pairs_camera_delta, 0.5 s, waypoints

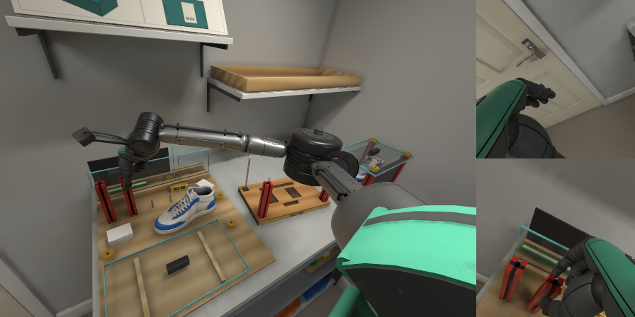R -306 61 538, -31 86 41, -51 -52 69, 17, tips 15 24 124, 15 69 126, 6 43 74, -10 40 66, -21 39 60. L -479 65 49, -9 85 52, 66 44 -61, 96, tips 15 12 123, 21 -106 124, 4 -106 125, -13 -107 122, -28 -104 102. Base. Head -42 26. Camera 493, 9 -85 -52

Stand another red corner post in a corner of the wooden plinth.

R: position x=+0 y=+0 z=+0 grip=-11 thumb thumb_x=+0 thumb_y=+7 thumb_z=+0 index index_x=+1 index_y=-11 index_z=+0 middle middle_x=+0 middle_y=+0 middle_z=+0 ring ring_x=+0 ring_y=+0 ring_z=+0 little little_x=+1 little_y=+0 little_z=-1 | L: position x=+0 y=+0 z=+0 | base forward=+0 left=+0 turn_left=+0.0
